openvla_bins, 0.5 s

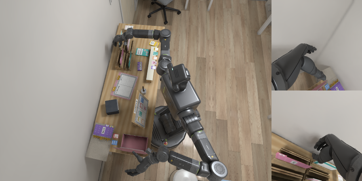R -174 -430 1808, -10 39 92, -97 -22 -1, 18, tips 15 30 124, 21 63 125, 4 64 125, -13 64 122, -28 65 109. L -32 441 1163, -73 -2 69, 35 -87 34, 96, tips 15 12 123, 21 -106 124, 4 -106 125, -13 -107 122, -28 -104 102. Base. Camera 1705, -6 -40 -91

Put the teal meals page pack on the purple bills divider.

136 63 167 144 116 124 50 128 128 128 128 128 128 128 128 128 128 128 128 128 128 128 128 128 128 128 128 128 255 128 128 128 128 128 128 128 128 128 128 128 128 128 128 128 128 128 128
